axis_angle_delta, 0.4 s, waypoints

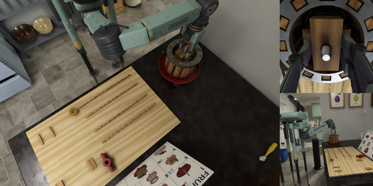R 593 338 944, 0 0 -100, 98 18 0, 45. Base. Camera 938 -102 1551, -36 19 -91, 46 89 0

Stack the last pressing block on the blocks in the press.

position: 0.0 0.0 0.0; rotation: 0.01 -0.13 -0.99 0.6; gripper: 5.6
base: -0.1 0.0 0.0
